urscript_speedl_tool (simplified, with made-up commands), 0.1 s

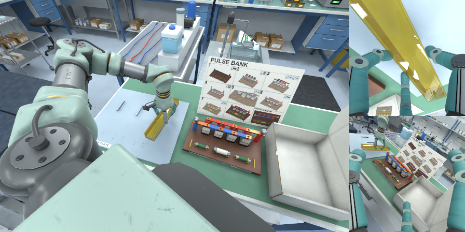R 375 304 -49, -33 12 94, 94 11 32, 142, tips 0 -82 147, 71 41 147, -71 41 147. L -48 580 465, 0 100 0, -90 0 44, 57, tips 0 42 147, 27 -20 145, -27 -20 145. Base. Head 39 51. Camera 636, 0 78 63, 100 0 0

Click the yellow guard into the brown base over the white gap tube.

right: speedl(in_tool([0.000, 0.000, 0.000, 0.00, 0.00, 0.00]), a=5)
right: rq_move(0)
right: set_thumb([0.000, 0.000, 0.000])
right: set_index([0.000, 0.000, 0.000])
right: set_middle([0.000, 0.000, 0.000])
left: speedl(in_tool([0.010, -0.070, -0.185, 0.01, -0.02, 0.46]), a=5)
left: rq_move(180)
left: set_thumb([0.000, 0.000, 0.000])
left: set_index([0.010, 0.011, 0.001])
left: set_middle([-0.002, 0.012, -0.007])
set_base([0.000, 0.000, 0.00])
set_head([0.00, 0.00])
